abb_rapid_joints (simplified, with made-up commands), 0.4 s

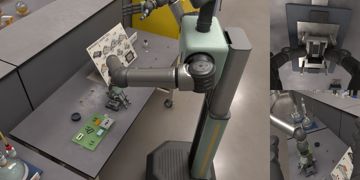R joints -14 44 69 134 -72 34 171, 401 -340 495, 66 74 -7, 74 -67 -5, 126, tips 0 -75 145, 23 74 147, 0 74 147, -23 74 147. L joints 79 -6 -108 69 -71 -5 -37, 488 -83 25, 0 0 -100, 92 -39 0, 26, tips 0 23 128, 23 -85 142, 0 -20 130, -23 -84 143. Torso joints 794. Base. Camera 284 1030 1146, 6 -74 -67, -100 -8 0
T_ROB_R: MoveAbsJ [-14.1,44.2,69.2,133.7,-71.7,34.4,171.0], v10, fine, tool0;
T_ROB_R: g_MoveTo 126.1;
T_ROB_R: Set_thumb [0.0,-75.3,145.1];
T_ROB_R: Set_index [23.0,73.6,146.7];
T_ROB_R: Set_middle [0.0,73.6,146.7];
T_ROB_R: Set_ring [-23.0,73.6,146.7];
T_ROB_L: MoveAbsJ [78.6,-5.5,-107.6,69.5,-70.6,-5.3,-36.8], v10, fine, tool0;
T_ROB_L: g_MoveTo 26.0;
T_ROB_L: Set_thumb [0.0,23.3,128.3];
T_ROB_L: Set_index [23.0,-84.6,141.9];
T_ROB_L: Set_middle [0.0,-20.4,130.0];
T_ROB_L: Set_ring [-23.0,-84.5,142.9];
Set_torso [793.9];
Set_base [0.0,0.0,0.0];

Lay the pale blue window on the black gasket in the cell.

T_ROB_R: MoveAbsJ [-14.1,44.2,69.2,133.7,-71.6,34.3,171.1], v10, fine, tool0;
T_ROB_L: MoveAbsJ [81.2,-3.6,-105.5,73.3,-73.0,-4.6,-35.2], v80, fine, tool0;
T_ROB_L: g_MoveTo 26.4;
T_ROB_L: Set_thumb [0.0,22.7,128.4];
T_ROB_L: Set_index [23.0,-100.6,130.6];
T_ROB_L: Set_middle [0.0,-20.7,130.1];
T_ROB_L: Set_ring [-23.0,-100.3,131.8];
Set_base [0.1,0.1,0.0];
